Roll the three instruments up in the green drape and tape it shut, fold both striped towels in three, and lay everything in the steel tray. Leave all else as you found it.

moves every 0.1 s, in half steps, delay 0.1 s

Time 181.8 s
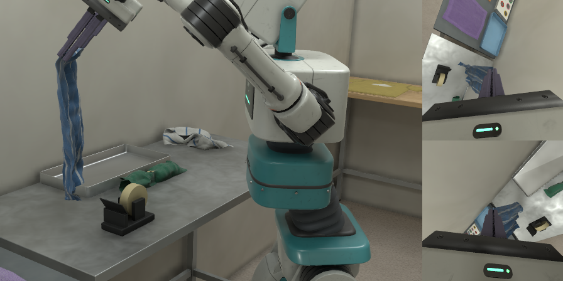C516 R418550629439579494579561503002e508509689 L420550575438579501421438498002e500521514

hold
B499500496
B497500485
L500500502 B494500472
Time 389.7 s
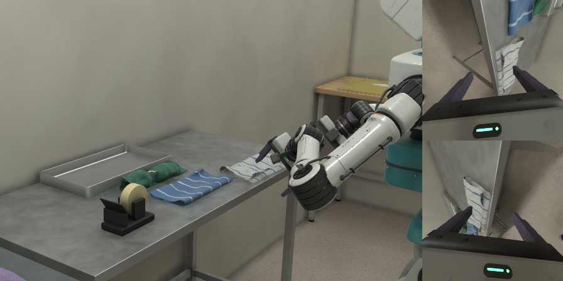C516 R572653712424565498560569461118e686613754 L549653680473565571440430540118e560615558

R472524511504494517500e525552458 L476522522514504510500e529532498
R480518510503496512500e519544459 L482516516509502506500e520522501
R490510506e513528472 L491510508505502504500e513514501
hold
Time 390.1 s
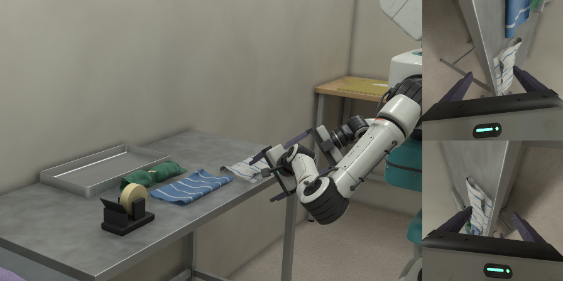C516 R565658715416554496552578466118e692623746 L543658685471554579448422535118e566622557

hold
R500500500
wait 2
R500504500 L498504501
R498508501e504510488 L498508501e510510501
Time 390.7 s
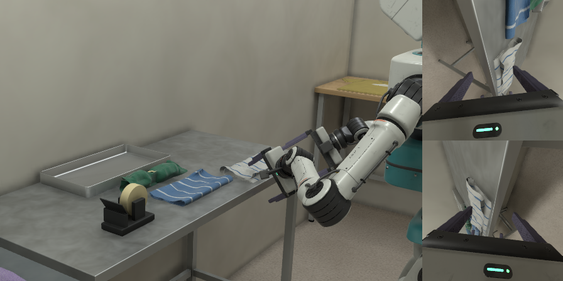C516 R565658716416554496552579466118e692624744 L543658685471553579449421534118e567622557

R498514501e506516484 L500514500e516516502
R500516500e505514485 L498516501e516516502
R499518503e505514485 L498518501e516514502
R498518501e504514483 L498516501e516514502
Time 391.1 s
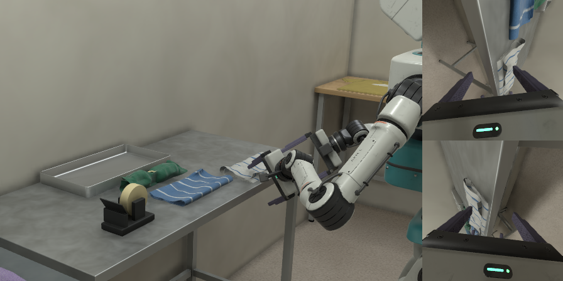C516 R565661716416554496552579466118e693627742 L543661686471554579449421535118e569625557

R498516501e505514485 L500516500e516514502
R498514501e505512485 L498514501e514512503
R500512500e503512486 L498512501e513512501
R500508500e504510488 L498508501e511510502
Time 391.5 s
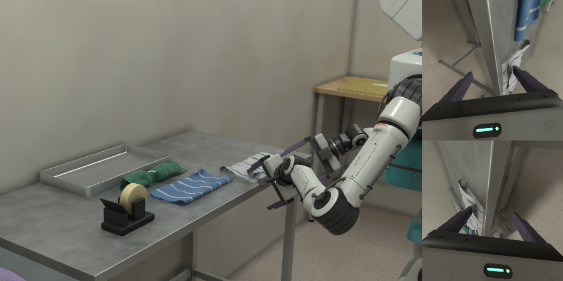C516 R564665716416554496551579466118e694630738 L542664686471553579449421534118e573628558

R500504500 L500504500e507506500
hold
hold
hold
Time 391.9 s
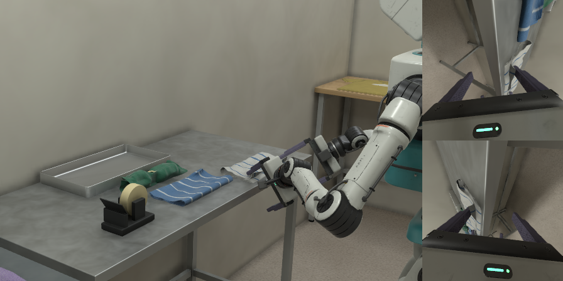C516 R565666716416554496552579466118e694631737 L542666686471553579449421534118e574629558

hold
hold
L498500501
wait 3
R503500498 L503500498
R507500496e509508487 L508498495
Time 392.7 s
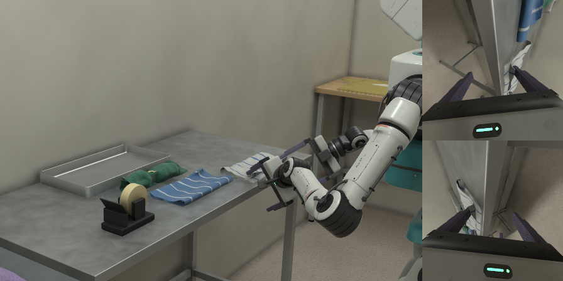C516 R565666716416554496552579466118e694631737 L542666686471553579449421534118e574629558

R512500492e514512481 L513498491
R515500490e517510482 L517500489e521508489
R515500490e517508482 L517502486e527512487
R517500489e517508482 L518500488e526510488
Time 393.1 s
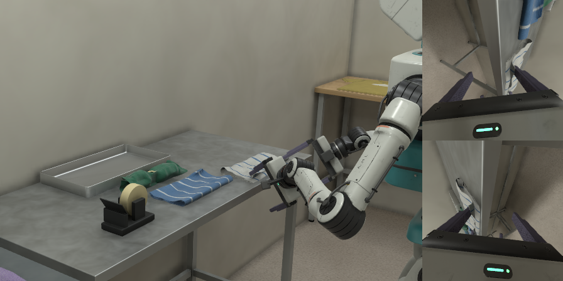C516 R567666714416554496552579466118e697633733 L545665684471554579449421535118e576630556

R515498490e518506484 L518500488e523508488
R514500489e516506485 L518500488e524508489
R514502489e517508482 L518500488e524508489
R517500489e518510476 L518500488e524508489
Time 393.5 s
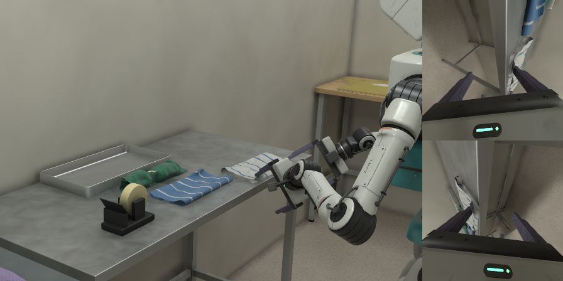C516 R570666712416554496552579466118e701634730 L549665681471553579449421534118e582632554

R515500490e518510476 L515500490e525508491
R513500491e515508479 L515500490e523508492
R510500494e512506482 L512500492e522506493
R507500496e509504487 L508500495e518506498
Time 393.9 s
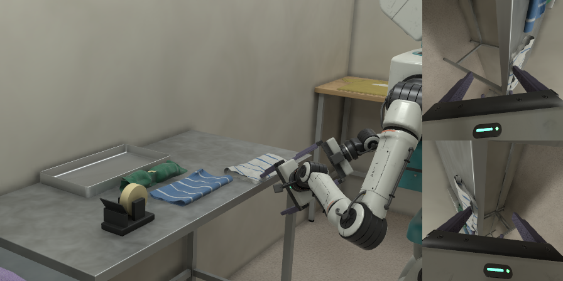C516 R574666710416554496552579466118e704636725 L553665679471553579449421534118e587634552

Le511504498
hold
hold
R500494500 L500496500
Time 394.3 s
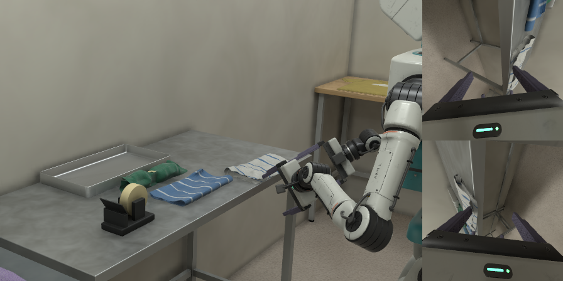C516 R575666709416554496552579466118e705637723 L554665678471553579449421535118e590635551

R500488500e501506490 L498490501e507506503
R497484502e496508486 L492482505e506508510
R494482502e492508491 L487480509e497506514
R490484506 L480484513
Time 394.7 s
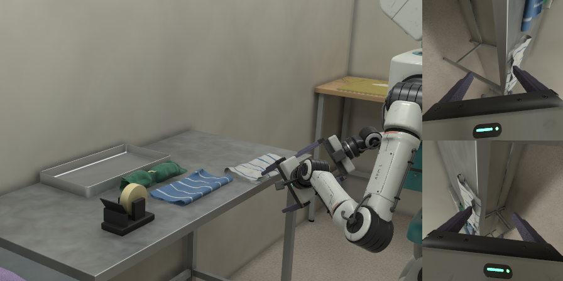C516 R574663710416554496551579466118e705638722 L553663679471553579449421534118e590635552

R487492509 L475492516
R485500510 L473500517
R487506509 L476506515
R490512506 L483512511
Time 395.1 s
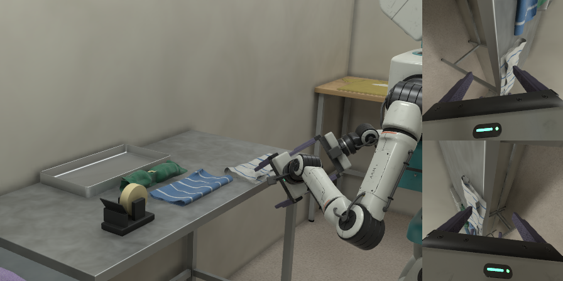C516 R571662711416554496552578466118e702638722 L547661682471554579449421535118e587636557

R493516504 L491516508
R497518502 L496516505
R500516500 L498516501
R500512500 L499512498
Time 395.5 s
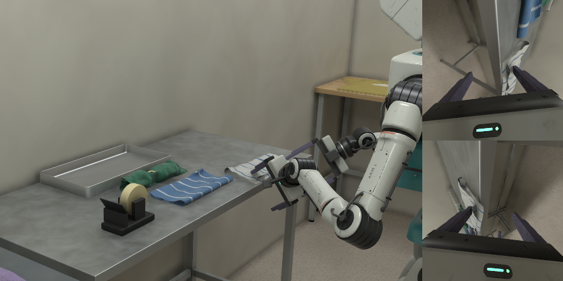C516 R570665712416554496552578466118e701639722 L545665684471554579449421535118e586637559

R500508500 L500508500
L500506500
hold
hold
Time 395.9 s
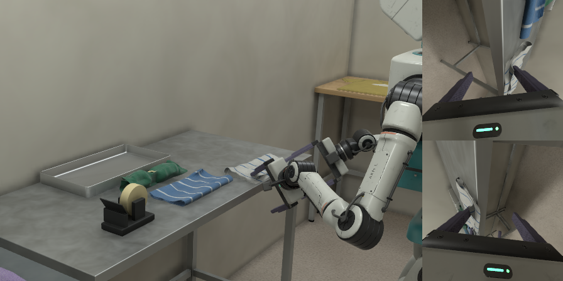C516 R570666712415553496551579466118e701639721 L545666684471553579449421534118e587637559

R502504499 L503502498
R505502497 L508502495
R507502496 L512500492
R508502495 L514500489
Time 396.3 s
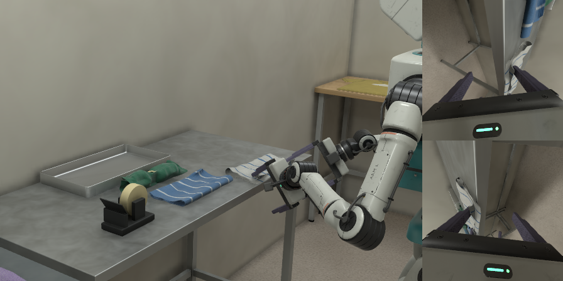C516 R571666712415553496551579466118e702639721 L546666683471553579449421534118e588637558

R510502494 L516502487e506496484
R510502494 L517502489
R508504495 L517500489
R508504495 L515500490
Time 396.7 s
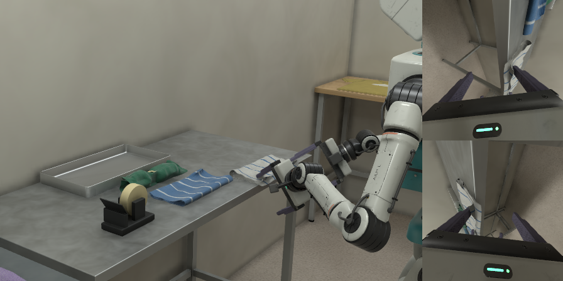C516 R572666710415553496551579466118e704639720 L550666681471553579449421534118e590637555

R510502494 L513502491
R508502495 L512502492
R505502497e505504485 L510500494
R503502498e504506481 L508500495e512502497
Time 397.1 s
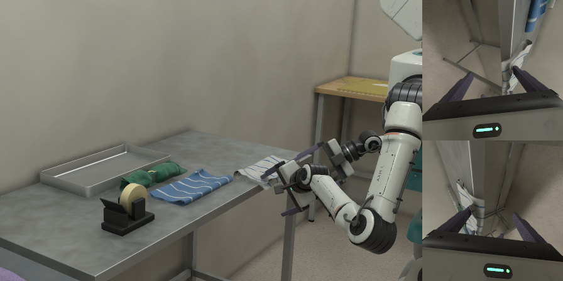C516 R574666709415553496551579466118e706639719 L553666679471553579449421534118e592637553

Le512504500
hold
hold
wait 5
R500498500
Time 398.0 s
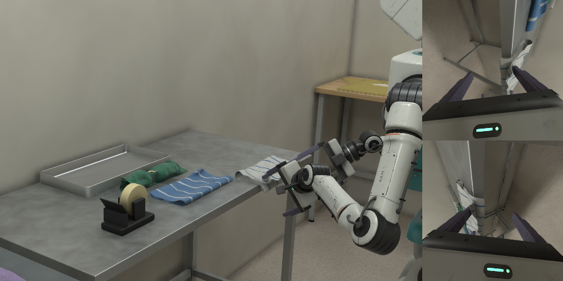C516 R575666709415553496551579466118e706640716 L554666678471553579449421534118e594637553

R498492501
R493484504
R487478509
R476480515
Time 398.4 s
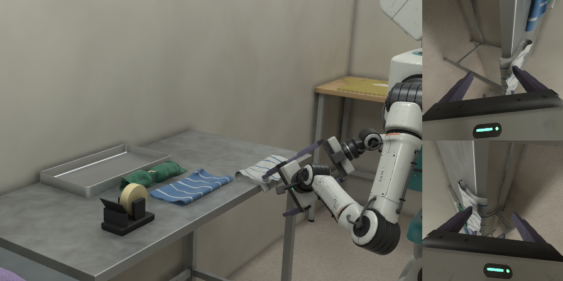C516 R574665709416554496552579466118e705640717 L554666678471553579449421534118e594637553

R468484521
R467488523
R469488522
R471488518e470498519
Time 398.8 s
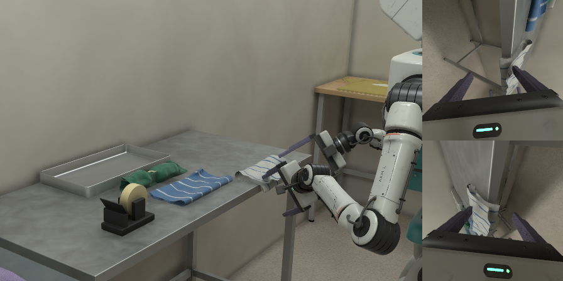C516 R567661714416554496552578466118e698640720 L554666678471553579449421534118e594637553

R473486517
R478486517
R482484512
R490482506
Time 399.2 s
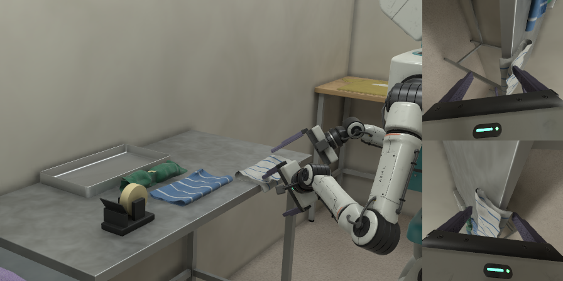C516 R562657718416554496552578466118e692640724 L554666678471553579449421534118e594637553

R498482501
R503482498
R505484497
R507484496
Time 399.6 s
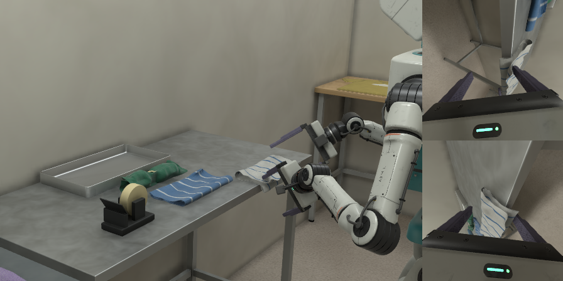C516 R561653718416554496552579466118e690640725 L554666678471553579449421534118e594637553

R508484497
R505482497
R502480499
R500480500e495496510
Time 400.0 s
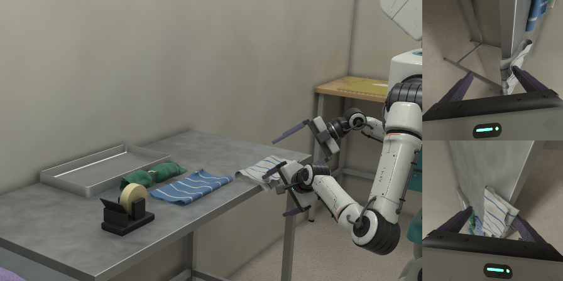C516 R562650717416554496552578466118e690640725 L554666678471553579449421534118e594637553

R500480500e495494510
R497482499e493496507
R496482500 L500502500
R497488502
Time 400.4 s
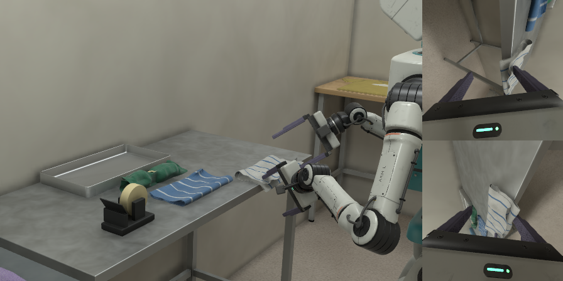C516 R562645718416554496551579466118e688639727 L554666678471553579449421534118e594637553

R497492502
R497496502
hold
hold
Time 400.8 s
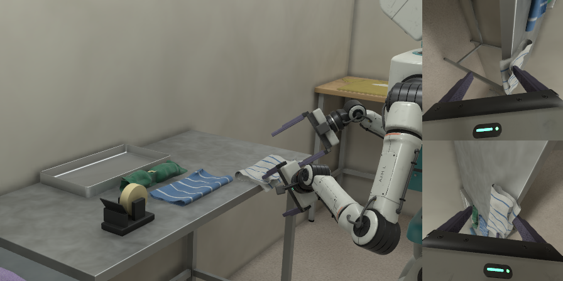C516 R562644718416554496552578466118e687638727 L554666678471553579449421534118e594637553

hold
R507508496500500500491
R512518492
R513520491
R513520491
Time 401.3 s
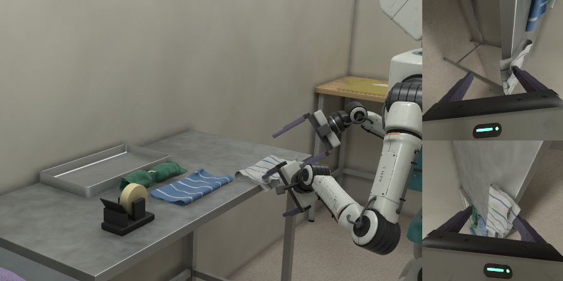C516 R563645717416554496551579466118e689639726 L554666678471553579449421534118e594637553

R513520491500500500491
R513522491
R512522490500500500491
R512520490
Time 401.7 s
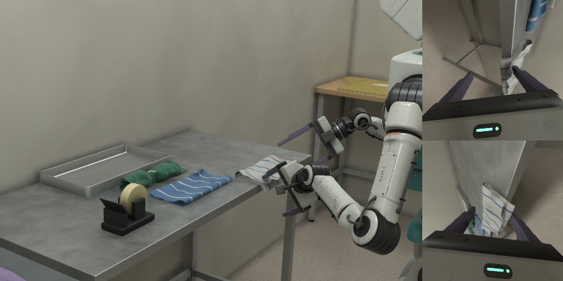C516 R566650715416554496551579466100e693639724 L554666678471553579449421534118e594637553

R513520491500500500491
R512518492
R507510496500500500491
hold
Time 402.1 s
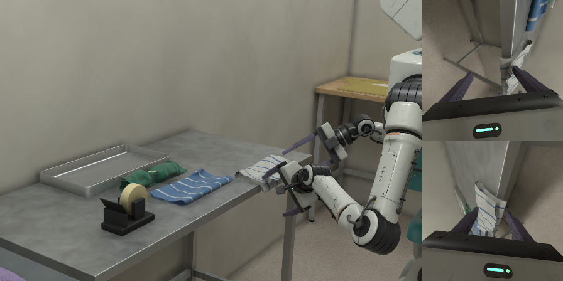C516 R569654713416553496551579466082e697640721 L554666678471553579449421534118e594637553

R500500500500500500491
hold
R500500500500500500491
hold
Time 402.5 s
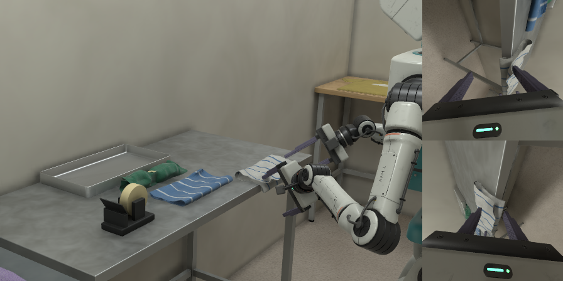C516 R569655713415553496551579466064e698640721 L554666678471553579449421534118e594637553

R500502500500500500491
hold
R500500500500500500491
hold
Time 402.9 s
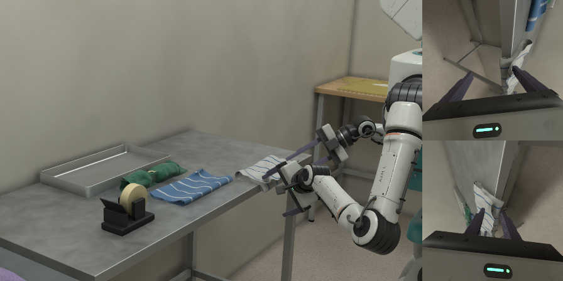C516 R569655713415553496551579466046e698640721 L554666678471553579449421534118e594637553

R500500500500500500491
hold
R500500500500500500491
hold
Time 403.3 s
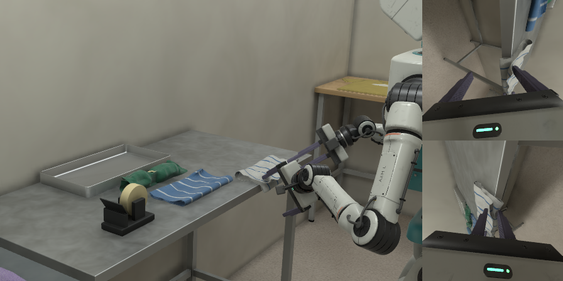C516 R569655713415553496551579466028e698640721 L554666678471553579449421534118e594637553

R500500500500500500491
hold
R500500500500500500496
hold
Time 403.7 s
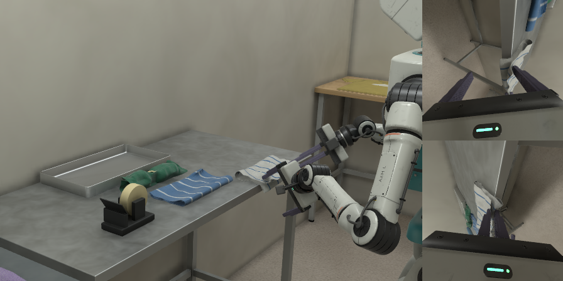C516 R569655713415553496551579466010e698640721 L554666678471553579449421534118e594637553

R500502500499500498497
Re498498508
hold
hold
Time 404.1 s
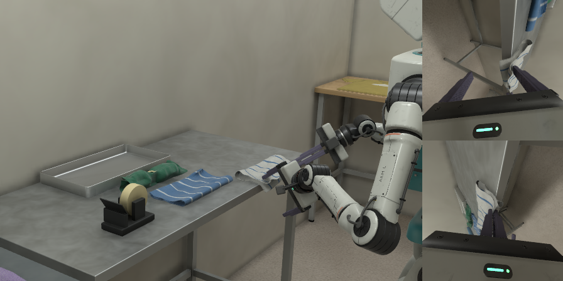C516 R569654713415553496551579466003e698640722 L554666678471553579449421534118e594637553

hold
R501510502499500498540
R503516501499500498540
R504522500499500498540
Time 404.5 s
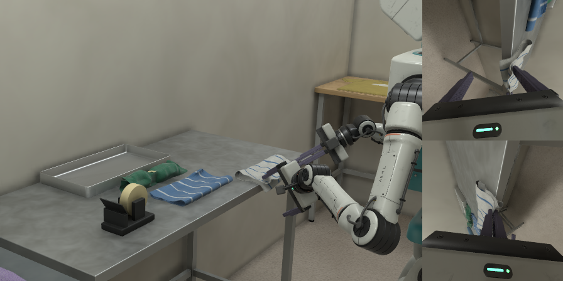C516 R569654713415553496551579466004e698640722 L554666678471553579449421534118e594637553

R505528497501500497540
R508534497500500496540
R504524500498502497540
R502514499499502498540
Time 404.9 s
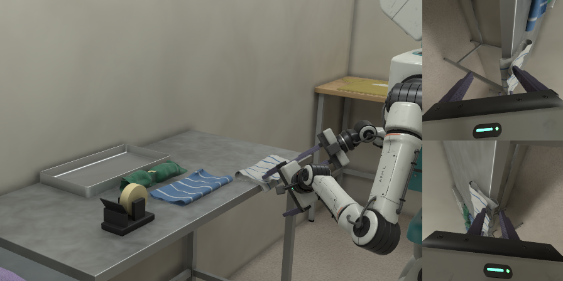C516 R570659712415553496551579466050e700640720 L554666678471553579449421534118e594637553

R502508499500500500523
R502504499
hold
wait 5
R498500501
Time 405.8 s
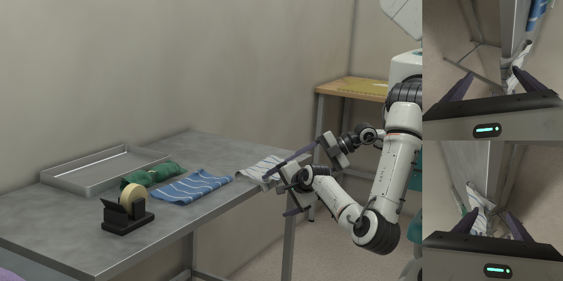C516 R570660712415553496551579466082e701640719 L554666678471553579449421534118e594637553

hold
hold
hold
R500498504500500500516
R503496508
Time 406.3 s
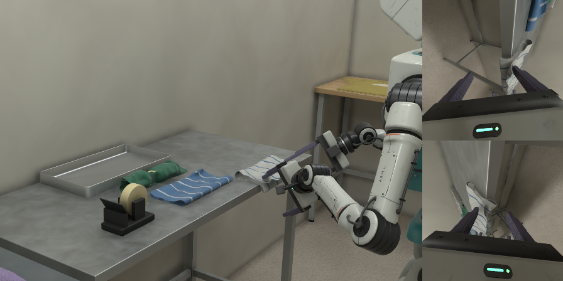C516 R570660712415553496551579466082e701640719 L554666678471553579449421534118e594637553

R500496512
R500496514
R498496516
R496496517
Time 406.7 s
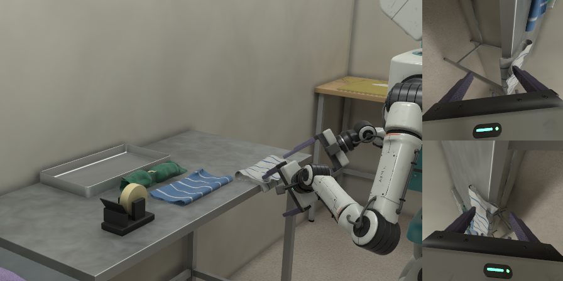C516 R570659715415553496551579466098e701639721 L554666678471553579449421534118e594637553

R494498520e494492520
R492500524e494490523
R489500524
R485498521
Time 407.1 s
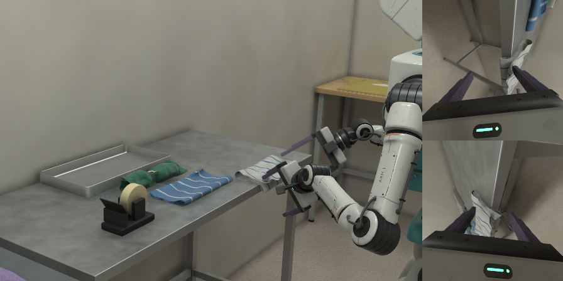C516 R569659720415553496551579466098e700638725 L554666678471553579449421534118e594637553

R483498518
R484498515
R486494511
R491490508
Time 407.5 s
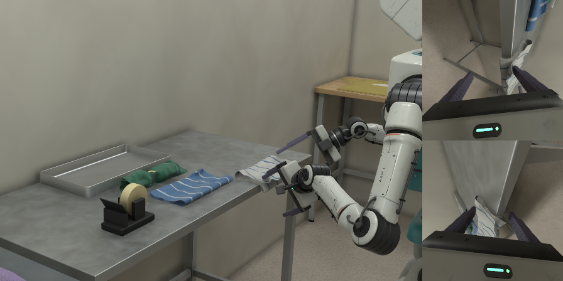C516 R565658724415553496551579466098e697637728 L554666678471553579449421534118e594637553

R497488502
R502486499
R505486497
R508488495
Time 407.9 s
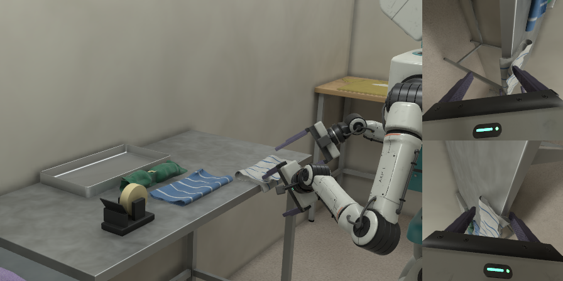C516 R565655724415553496551579466098e695637729 L554666678471553579449421534118e594637553

R508488495
R505486497
R503484498
R502484499e498494511
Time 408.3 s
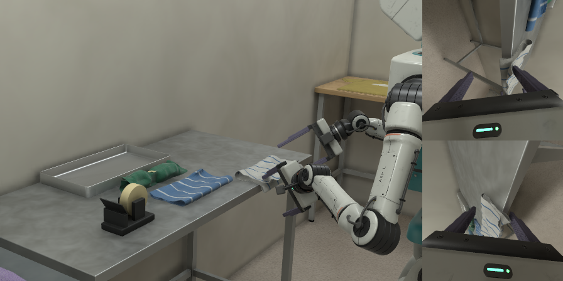C516 R566652723415553496551579466098e696637729 L554666678471553579449421534118e594637553

R500482500
R499480498
R500480500
R500482500
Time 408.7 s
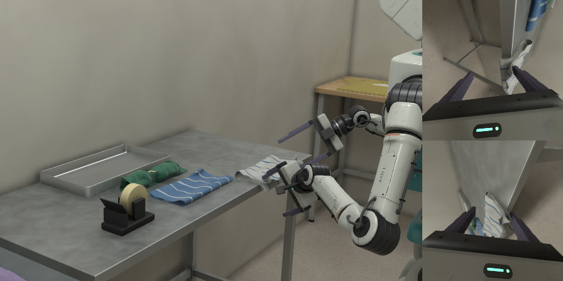C516 R567648723415553496551579466098e695636730 L554666678471553579449421534118e594637553

R498486501
R498490501
hold
hold
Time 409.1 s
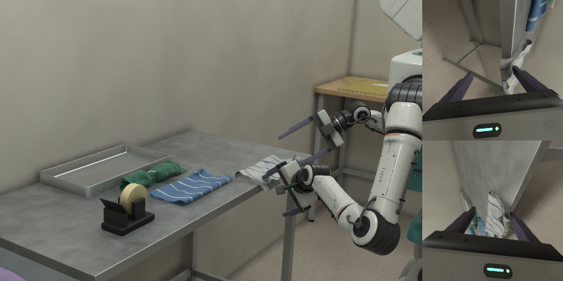C516 R566645723415553496551579466098e694635731 L554666678471553579449421534118e594637553

hold
R499502498500500500491
R501504497
R502506496
R501506494500500500491
R503506493500500500491
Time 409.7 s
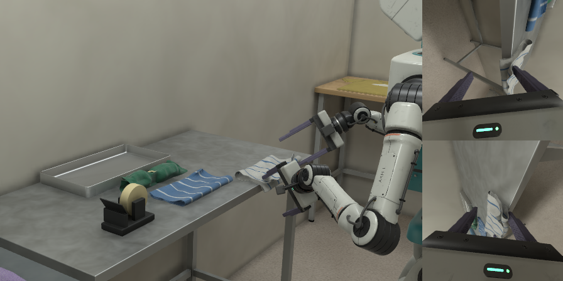C516 R567646723415553496551579466089e694636731 L554666678471553579449421534118e594637553

R503506493500500500491
R502506496500500500491
R502508496500500500491
R504508495500500500491
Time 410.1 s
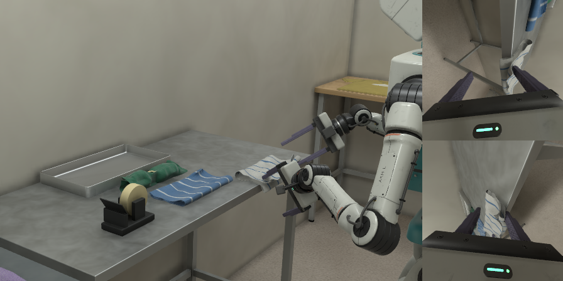C516 R567648721415553496551579466071e695636730 L554666678471553579449421534118e594637553

R504508495500500500491
R504508495500500500491
R505508497500500500491
R505506497500500500491
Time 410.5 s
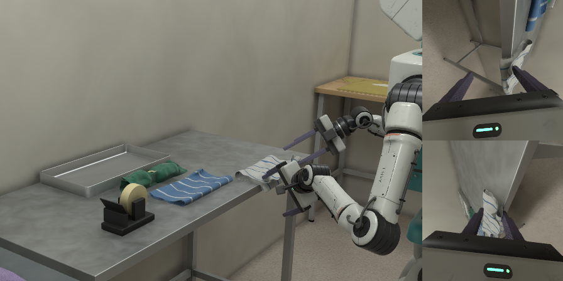C516 R568649720415553496551579466053e696637728 L554666678471553579449421534118e594637553

R505506497500500500491
R502506496500500500491
R503508498500500500491
R505508497500500500491
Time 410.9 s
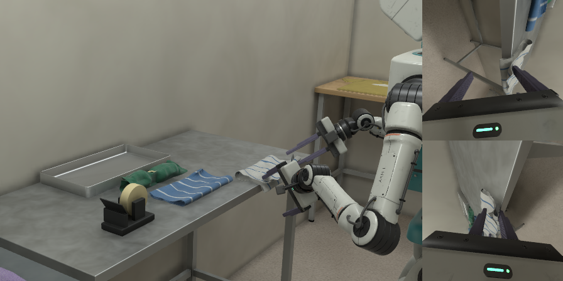C516 R569651719415553496551579466035e698637727 L554666678471553579449421534118e594637553

R505508497500500500491
R505508497500500500491
R505508497500500500491
R505506497500500500492
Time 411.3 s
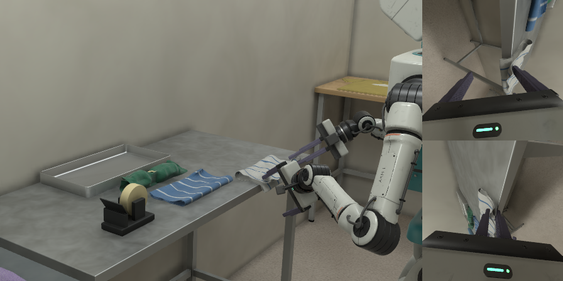C516 R570652719415553496551579466017e699637726 L554666678471553579449421534118e594637553

R503506498500500500495
R503508498500500500497e505496504
R505508497499500498497e505496504
hold
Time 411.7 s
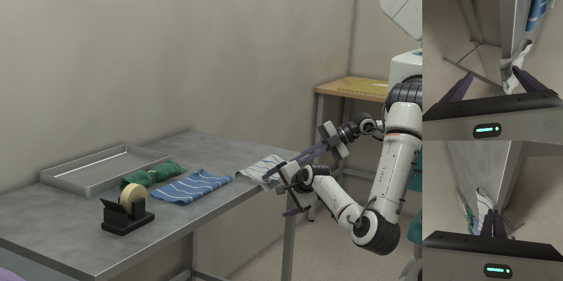C516 R571653718415553496551579466004e701637726 L554666678471553579449421534118e594637553

hold
hold
R502506499 L497496499500500500480
R502504499 L496492498
